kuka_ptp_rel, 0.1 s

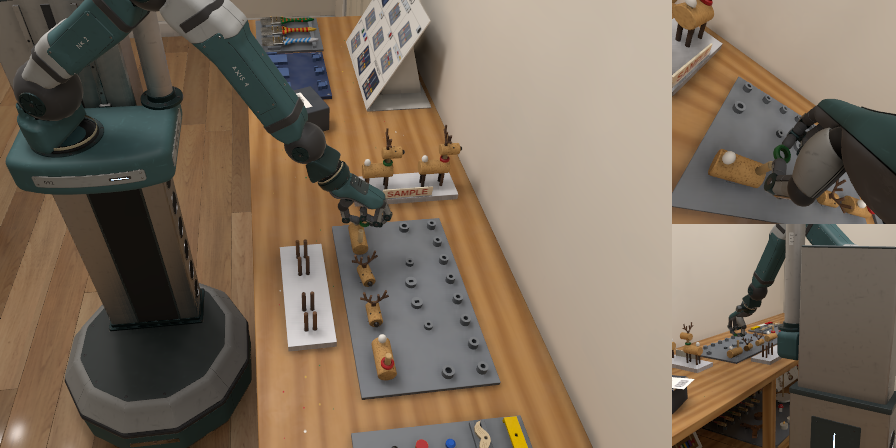R joints -72 42 104 -4 0, 233 579 906, 1 2 -100, 31 95 3, 9, tips 18 29 106, 18 62 108, 6 45 65. Torso joints 673. Base. Camera 1015 403 1707, -70 10 -71, 13 99 2

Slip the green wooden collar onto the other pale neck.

PTP_REL {A1 0.08, A2 -0.14, A3 0.23, A4 -0.10, A5 -0.06}
GRIP(4.9)
